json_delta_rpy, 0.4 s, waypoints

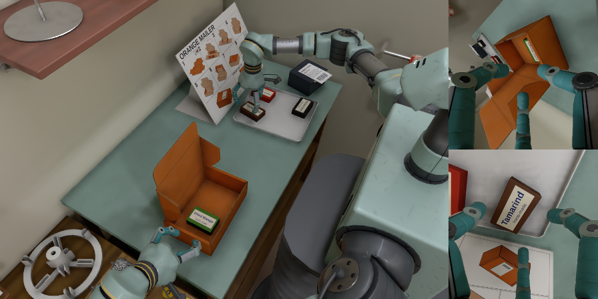R 540 -416 74, 0 0 -100, 19 98 0, 82, tips 0 -60 147, 37 22 147, -38 22 147. L 405 199 159, 3 -79 -62, -2 62 -79, 44, tips 0 30 146, 26 -15 147, -26 -15 146. Base. Camera 137 451 933, 33 -55 -76, -86 -51 -1

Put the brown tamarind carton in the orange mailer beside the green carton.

{"right": {"position": {"x": -6.9, "y": 1.3, "z": -50.0}, "rotation": {"roll": -0.1, "pitch": 0.0, "yaw": 0.0}, "thumb": {"thumb_x": 0.0, "thumb_y": -0.7, "thumb_z": -0.1}, "index": {"index_x": 0.8, "index_y": 0.3, "index_z": 0.4}, "middle": {"middle_x": -0.4, "middle_y": 0.5, "middle_z": 0.3}}, "left": {"position": {"x": -0.4, "y": 0.4, "z": 0.1}, "rotation": {"roll": -0.1, "pitch": 0.0, "yaw": 0.0}, "thumb": {"thumb_x": 0.0, "thumb_y": 0.1, "thumb_z": 0.0}, "index": {"index_x": -0.2, "index_y": -0.2, "index_z": -0.4}, "middle": {"middle_x": -0.4, "middle_y": 0.2, "middle_z": 0.3}}, "base": {"forward": 0.0, "left": -0.1, "turn_left": 0.0}}
